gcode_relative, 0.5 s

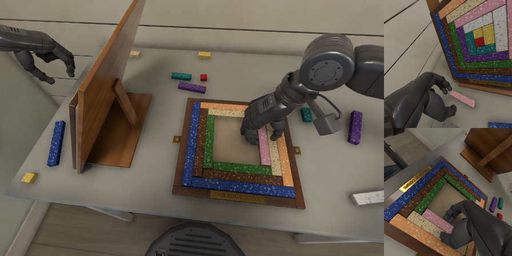R 408 -143 831, 0 -34 -94, -1 94 -34, 28, tips 15 25 124, 24 68 126, 7 68 125, -10 42 57, -22 41 51. L 497 404 918, 2 -3 -100, -68 73 -3, 35, tips 15 -22 125, 24 -72 126, 6 -72 126, -10 -40 66, -21 -38 59. Base. Head 6 47. Camera 157 10 1242, 54 7 -84, 10 -99 -2

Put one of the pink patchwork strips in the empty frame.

T1 G91 G1 X-0.1 Y-0.5 Z3.7 A0.0 B0.0 C0.0 S33.7
T1 M100 (thumb) -0.1 1.1 0.0
T1 M100 (ring) 0.1 -1.4 5.4
T1 M100 (little) 0.3 -1.0 4.2
T2 G91 G1 X18.8 Y-1.7 Z-34.0 A-0.6 B-1.0 C-34.3 S34.5
